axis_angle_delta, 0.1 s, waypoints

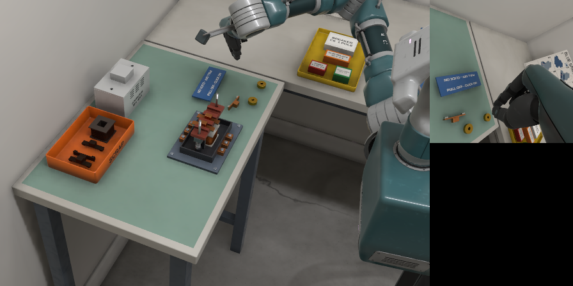R 436 -370 173, -17 -21 -96, 54 -84 8, 0, tips 15 39 124, 17 51 125, 6 44 74, -10 40 66, -21 39 59. Base. Camera 294 740 977, 11 -70 -71, -97 -22 7

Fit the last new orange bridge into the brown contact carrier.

position: 0.0 -0.1 -0.1; rotation: 0.15 -0.17 -0.97 0.6; thumb: 0.1 0.5 -0.1; index: 0.1 -0.5 -0.2; middle: 0.1 0.0 -0.3; ring: 0.0 0.0 -0.3; little: 0.0 0.0 -0.3
base: 0.0 0.0 0.0
